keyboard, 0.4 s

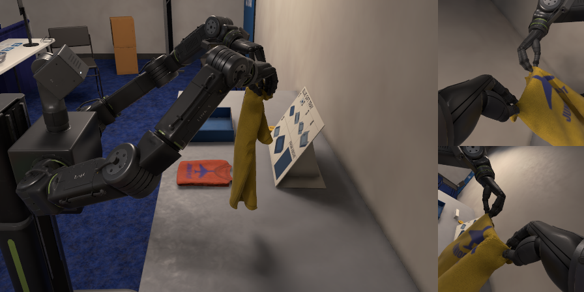R 108 321 918, 30 87 40, 50 -50 71, 0, tips 15 35 104, 18 49 107, 4 46 106, -11 38 102, -23 40 91. L 104 321 1058, 32 87 -38, -57 50 66, 0, tips 13 -32 104, 19 -43 106, 2 -41 106, -11 -38 102, -23 -40 92. Base. Camera 808, 0 46 89, 100 -1 0

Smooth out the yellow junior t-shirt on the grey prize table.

-
